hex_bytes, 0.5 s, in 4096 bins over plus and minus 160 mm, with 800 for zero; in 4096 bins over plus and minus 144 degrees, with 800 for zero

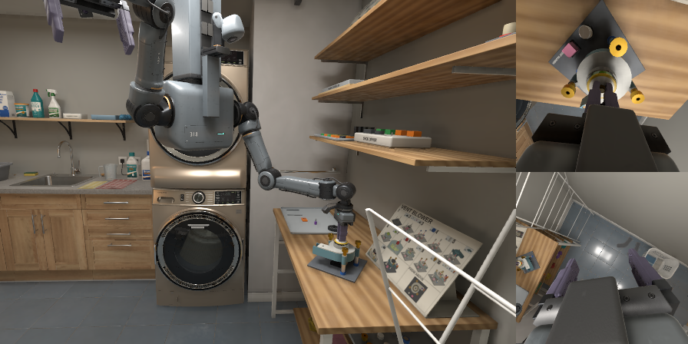R -280 -130 488, 30 90 -31, -72 0 -69, 94. L 376 488 1075, 0 100 0, 7 0 -100, 10. Base. Camera 1515, 1 19 98, 100 -3 0

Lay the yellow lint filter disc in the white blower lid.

80080080080080080000080080084B800800800FFF800800800
